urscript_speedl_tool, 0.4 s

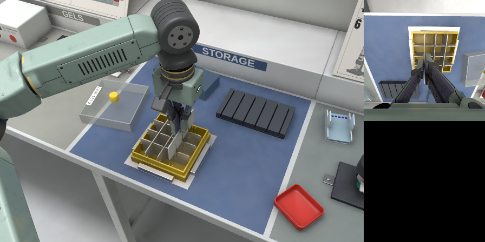R -27 569 496, 0 100 0, -90 0 44, 1. Base. Camera 676, -3 75 66, 100 4 0

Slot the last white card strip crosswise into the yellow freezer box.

speedl(in_tool([0.000, -0.001, 0.033, 0.00, 0.00, 0.00]), a=5)
rq_move(255)
set_base([0.000, 0.000, 0.000])
